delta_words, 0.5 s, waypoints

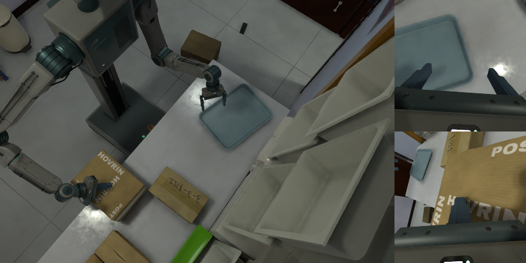R -337 1436 234, 76 59 26, -21 61 -77, 0. L 182 1418 667, 13 90 -42, -96 0 -29, 110. Camera 1614, 6 94 34, 100 -7 0

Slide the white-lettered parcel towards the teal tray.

R right 52 down 8 away 72 tipaway 1 ccw 1 tipleft 1 open 1 L right 2 down 1 tipaway 0
